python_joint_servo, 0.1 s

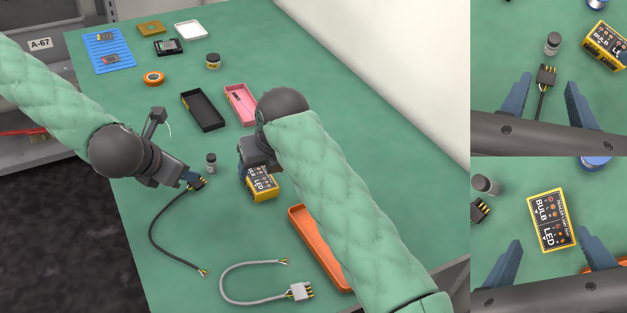R joints 38 91 -28 124 95 -79 4, 595 -508 895, 27 17 -95, 50 -86 -1, 71. L joints 108 -3 -98 112 -120 76 -83, 564 -352 892, 59 -30 -75, -45 -89 0, 44. Torso joints 465. Camera -12 -586 1530, 70 15 -70, 21 -98 0
right.servo_j([0.665, 1.589, -0.493, 2.168, 1.663, -1.374, 0.069])
right.gripper.move(0.071)
left.servo_j([1.883, -0.052, -1.718, 1.962, -2.095, 1.321, -1.447])
left.gripper.move(0.044)
torso.move(0.465)

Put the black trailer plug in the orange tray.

right.servo_j([0.701, 1.491, -0.468, 2.188, 1.603, -1.520, 0.298])
right.gripper.move(0.068)
left.servo_j([1.925, -0.039, -1.668, 2.041, -2.045, 1.374, -1.406])
